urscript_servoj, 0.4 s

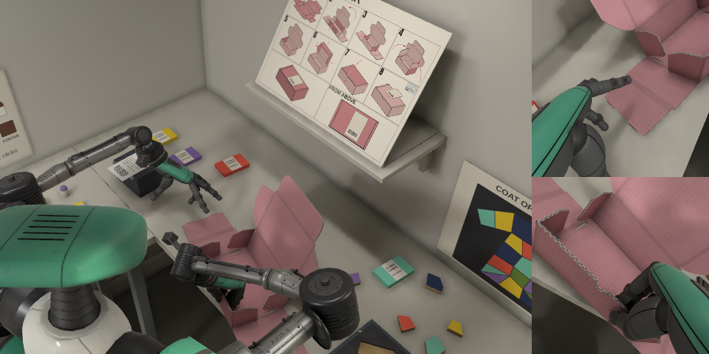R joints 102 20 -108 118 57 -89 120, 403 9 847, -9 3 -100, 95 -29 -10, 0, tips 16 39 124, 21 52 126, 4 50 123, -12 46 121, -27 49 109. L joints 72 53 -63 69 106 -73 -37, 564 280 858, -27 -13 -95, -64 76 8, 96, tips -12 26 110, 59 -117 111, 4 -153 102, -13 -75 122, -38 -123 85. Torso joints 224. Base. Camera -201 -534 1972, 60 42 -68, 57 -82 0
servoj([1.7772, 0.3504, -1.8885, 2.0671, 0.9876, -1.5455, 2.0970]) # right
rq_move(255) # right
set_thumb([0.016, 0.039, 0.124]) # right
set_index([0.021, 0.052, 0.126]) # right
set_middle([0.004, 0.050, 0.123]) # right
set_ring([-0.012, 0.046, 0.121]) # right
set_little([-0.027, 0.049, 0.109]) # right
servoj([1.2526, 0.9177, -1.1007, 1.1979, 1.8480, -1.2672, -0.6418]) # left
rq_move(0) # left
set_thumb([-0.012, 0.026, 0.110]) # left
set_index([0.059, -0.117, 0.111]) # left
set_middle([0.004, -0.153, 0.102]) # left
set_ring([-0.013, -0.075, 0.122]) # left
set_little([-0.038, -0.123, 0.085]) # left
set_torso([0.224])
set_base([0.000, 0.000, 0.0000])

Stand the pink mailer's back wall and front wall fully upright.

servoj([1.8183, 0.4300, -1.9278, 2.0570, 0.9457, -1.3659, 1.8560]) # right
set_thumb([0.020, 0.080, 0.099]) # right
set_index([0.018, 0.022, 0.110]) # right
set_middle([0.004, 0.047, 0.121]) # right
set_ring([-0.011, 0.042, 0.119]) # right
servoj([1.2572, 0.9169, -1.0999, 1.1965, 1.8478, -1.2709, -0.6405]) # left
set_thumb([-0.013, 0.026, 0.110]) # left
set_index([0.059, -0.117, 0.112]) # left
set_torso([0.222])
set_base([0.000, 0.000, 0.0005])
